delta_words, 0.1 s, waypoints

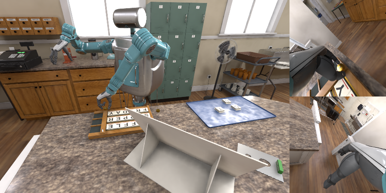R -578 228 947, 0 100 0, -57 0 -82, 96, tips 15 -12 123, 21 106 124, 4 106 125. L -265 487 741, 0 100 0, 100 0 -3, 19, tips 15 -23 124, 15 -70 125, 7 -44 74. Base. Camera 542, 0 48 88, 100 1 0

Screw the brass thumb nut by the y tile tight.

R up 1 tipaway 0 L left 1 away 1 ccw 15t500500500i500500500m500500500 B499500500
